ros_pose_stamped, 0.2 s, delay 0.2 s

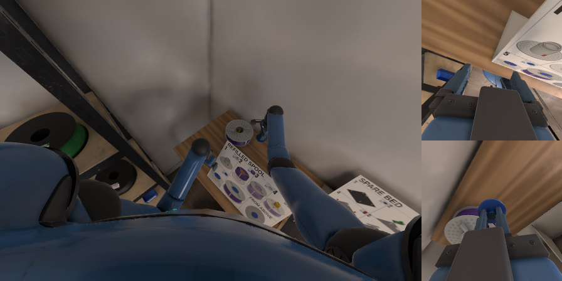R 650 -233 970, 0 1 -100, -98 -18 0, 20. L 393 78 1019, 13 -6 -99, -46 -89 0, 92. Base. Camera 99 10 1728, 53 9 -85, 16 -99 0
right_pose: {position: {x: 0.6498, y: -0.2329, z: 0.9701}, orientation: {x: -0.767, y: 0.641, z: 0.003, w: 0.001}}
right_gripper: {position: 0.0204}
left_pose: {position: {x: 0.3934, y: 0.0776, z: 1.0193}, orientation: {x: 0.969, y: -0.236, z: 0.070, w: 0.017}}
left_gripper: {position: 0.0916}
base: {forward: 0.0000, left: 0.0000, turn_left: 0.000}

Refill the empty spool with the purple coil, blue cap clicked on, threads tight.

right_pose: {position: {x: 0.6493, y: -0.2324, z: 0.9706}, orientation: {x: -0.767, y: 0.641, z: 0.002, w: 0.001}}
right_gripper: {position: 0.0080}
left_pose: {position: {x: 0.3930, y: 0.0780, z: 1.0195}, orientation: {x: 0.969, y: -0.236, z: 0.070, w: 0.017}}
base: {forward: 0.0434, left: 0.0365, turn_left: 0.098}
